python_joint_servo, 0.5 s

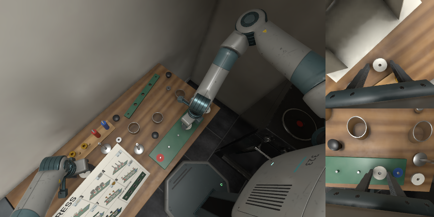R joints 82 28 -126 123 -120 63 -75, 414 -127 34, 0 0 -100, 0 -100 0, 52. L joints 79 51 -115 87 -96 56 14, 593 409 18, 0 0 -100, 42 91 0, 77. Torso joints 900. Base. Camera 333 211 876, 26 -33 -91, -70 -72 6
right.servo_j([1.438, 0.484, -2.192, 2.146, -2.097, 1.095, -1.306])
right.gripper.move(0.052)
left.servo_j([1.387, 0.899, -2.013, 1.516, -1.671, 0.983, 0.236])
left.gripper.move(0.077)
torso.move(0.900)
base.move(0.000, 0.000, 0.000)

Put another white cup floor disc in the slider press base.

right.gripper.move(0.042)
left.servo_j([1.388, 0.902, -2.013, 1.522, -1.679, 0.980, 0.242])
left.gripper.move(0.042)
